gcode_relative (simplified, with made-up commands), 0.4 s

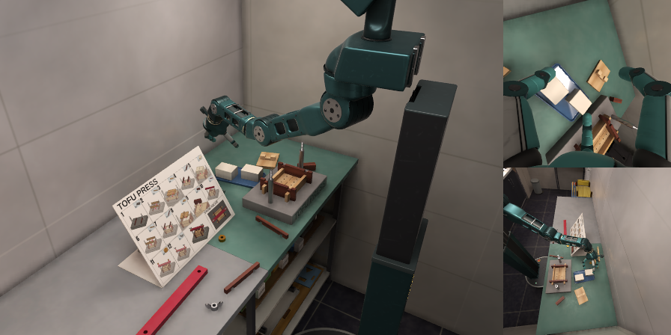R 652 -345 195, 0 -67 -74, -87 -37 34, 109, tips 0 -63 153, 54 31 153, -55 31 152. Base. Camera -171 987 1001, 40 -75 -53, -89 -47 -1

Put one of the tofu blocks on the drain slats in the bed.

G91 G1 X0.1 Y-0.1 Z-32.2 A0.0 B0.0 C0.0 S109.4
